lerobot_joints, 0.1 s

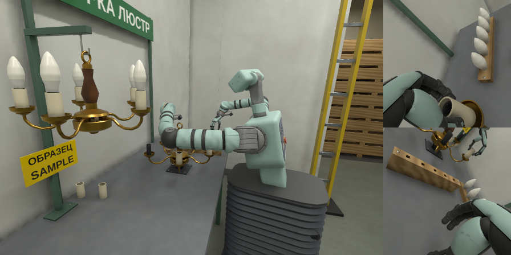R joints 75 110 -72 97 161 -70 -50, 462 -440 121, 0 0 -100, 50 87 0, 46, tips 13 10 105, 20 68 105, 5 68 106. L joints 92 40 -51 83 92 -89 56, 639 35 160, -1 -1 -100, -86 50 0, 24, tips 13 -20 104, 20 -56 106, 5 -57 105. Torso joints 154. Base. Camera -30 991 498, 43 -87 -24, -89 -45 2
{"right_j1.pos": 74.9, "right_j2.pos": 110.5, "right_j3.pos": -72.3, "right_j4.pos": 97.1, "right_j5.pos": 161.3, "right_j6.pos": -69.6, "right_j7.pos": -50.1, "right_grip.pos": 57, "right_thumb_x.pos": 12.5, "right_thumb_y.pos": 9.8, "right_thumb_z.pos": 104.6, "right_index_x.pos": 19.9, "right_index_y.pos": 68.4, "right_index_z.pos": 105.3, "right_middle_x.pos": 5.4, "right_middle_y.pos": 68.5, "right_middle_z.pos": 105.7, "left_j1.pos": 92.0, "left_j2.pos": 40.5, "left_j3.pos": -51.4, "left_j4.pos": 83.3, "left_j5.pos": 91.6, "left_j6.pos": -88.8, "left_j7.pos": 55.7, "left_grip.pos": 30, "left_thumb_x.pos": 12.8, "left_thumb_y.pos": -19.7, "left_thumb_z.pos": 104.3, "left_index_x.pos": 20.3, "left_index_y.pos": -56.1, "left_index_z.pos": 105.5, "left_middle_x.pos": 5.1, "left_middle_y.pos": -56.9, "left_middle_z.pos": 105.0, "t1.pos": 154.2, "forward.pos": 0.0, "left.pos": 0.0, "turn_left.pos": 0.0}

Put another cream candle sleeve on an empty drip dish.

{"right_j1.pos": 74.9, "right_j2.pos": 110.5, "right_j3.pos": -72.4, "right_j4.pos": 97.1, "right_j5.pos": 161.4, "right_j6.pos": -69.6, "right_j7.pos": -50.1, "right_grip.pos": 57, "right_thumb_x.pos": 12.2, "right_thumb_y.pos": 9.0, "right_thumb_z.pos": 104.6, "right_index_x.pos": 19.7, "right_index_y.pos": 68.4, "right_index_z.pos": 105.3, "right_middle_x.pos": 5.4, "right_middle_y.pos": 68.5, "right_middle_z.pos": 105.7, "left_j1.pos": 91.3, "left_j2.pos": 40.3, "left_j3.pos": -51.5, "left_j4.pos": 83.5, "left_j5.pos": 90.7, "left_j6.pos": -88.2, "left_j7.pos": 55.6, "left_grip.pos": 11, "left_thumb_x.pos": 13.7, "left_thumb_y.pos": -28.1, "left_thumb_z.pos": 102.5, "left_index_x.pos": 19.7, "left_index_y.pos": -52.4, "left_index_z.pos": 104.4, "left_middle_x.pos": 5.5, "left_middle_y.pos": -52.4, "left_middle_z.pos": 103.8, "t1.pos": 154.2, "forward.pos": 0.1, "left.pos": -0.1, "turn_left.pos": 0.0}
